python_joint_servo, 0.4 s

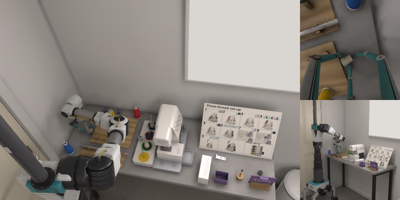R joints 62 4 -84 76 62 -89 38, 560 98 778, -4 -3 -100, 84 54 -5, 48, tips 0 -30 199, 26 15 200, -26 15 200. Torso joints 404. Base. Camera -418 -512 2281, 63 11 -77, 6 -99 -9
arm.servo_j([1.078, 0.070, -1.462, 1.324, 1.084, -1.550, 0.672])
arm.gripper.move(0.048)
arm.move_thumb(0.000, -0.030, 0.199)
arm.move_index(0.026, 0.015, 0.200)
arm.move_middle(-0.026, 0.015, 0.200)
torso.move(0.404)
base.move(0.000, 0.000, 0.000)

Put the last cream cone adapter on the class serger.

arm.servo_j([1.077, 0.070, -1.462, 1.324, 1.082, -1.548, 0.671])
arm.gripper.move(0.043)
arm.move_thumb(0.000, -0.027, 0.201)
arm.move_index(0.026, 0.016, 0.200)
arm.move_middle(-0.022, 0.013, 0.201)
